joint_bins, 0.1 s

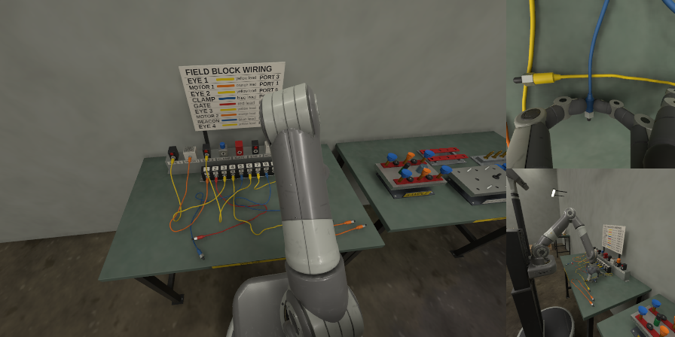R joints -11 40 -35 125 54 29 -92, 498 -151 6, 13 -3 -99, 97 21 12, 9, tips 0 -18 158, 30 125 157, 0 14 161, -30 125 157. Torso joints 796. Base. Head -8 47. Camera 18 146 815, 67 -9 -73, -14 -99 0

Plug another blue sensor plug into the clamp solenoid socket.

128 128 128 128 128 128 128 0 128 132 126 128 125 130 128 121 123 128 127 129 128 128 128 128 128 128
